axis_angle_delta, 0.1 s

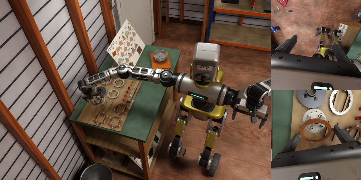R 228 -715 75, -28 7 -96, -55 80 22, 107. L 283 287 466, 0 0 -100, 0 -100 0, 110. Base. Camera 1096 252 1527, -55 -38 -75, -47 88 -10

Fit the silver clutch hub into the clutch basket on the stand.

right position: -0.1 0.1 1.6; rotation: -0.39 0.28 0.88 9.4; gripper: 10.5
base: 0.0 0.0 0.0
